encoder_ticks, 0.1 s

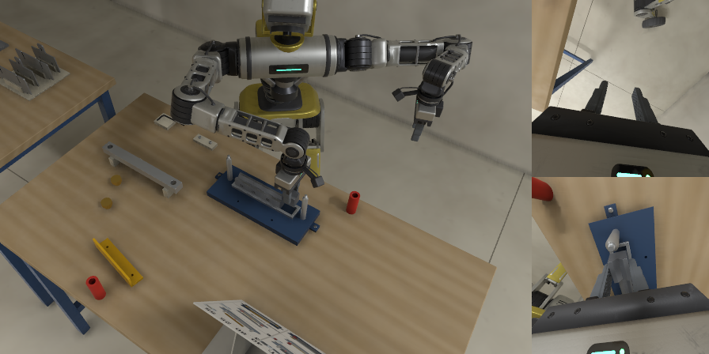R joints 105 15 -102 87 -75 83 17, 453 -22 96, 0 0 -100, 79 -61 0, 30. L joints 133 87 -109 125 106 -109 110, 300 360 172, 0 0 -100, -94 34 0, 44. Torso joints 362. Base. Camera 1230 -164 1119, -64 6 -77, 7 100 1
3240,2223,883,3039,1194,2988,2236,30,3560,3042,812,3467,3253,813,3299,44,362,0,0,2048

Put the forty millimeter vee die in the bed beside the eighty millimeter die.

3240,2225,883,3041,1194,2989,2236,0,3560,3042,813,3468,3253,813,3299,44,363,0,0,2048
